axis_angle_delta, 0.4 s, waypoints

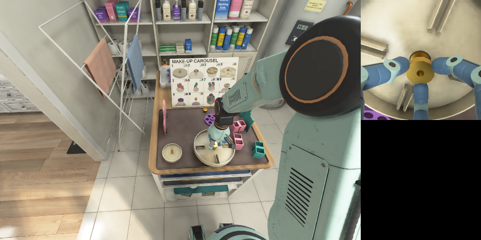R 400 18 924, 0 0 -100, 16 99 0, 28, tips 0 -23 145, 19 12 145, -18 11 145. Base. Camera 49 206 1533, 64 -4 -76, -6 -100 0

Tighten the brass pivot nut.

position: 0.0 -0.1 -0.5; rotation: 0.00 0.00 1.00 8.6; gripper: 1.3; thumb: 0.0 0.4 -0.1; index: -0.6 -0.3 -0.2; middle: 0.5 -0.3 -0.2
